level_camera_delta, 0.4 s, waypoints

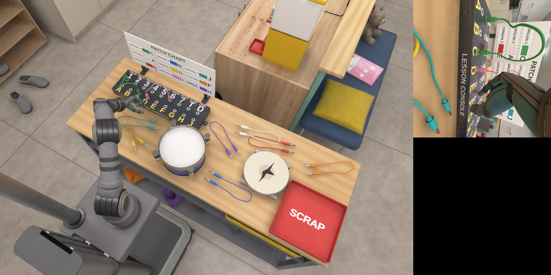R -317 1167 748, 70 70 -14, 20 0 98, 13, tips 12 22 105, 13 57 106, 5 37 63. Base. Camera 1259, 0 89 45, 100 0 0

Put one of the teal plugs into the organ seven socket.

R500500500500500500499t500500500i500500500m500500500 B498454500
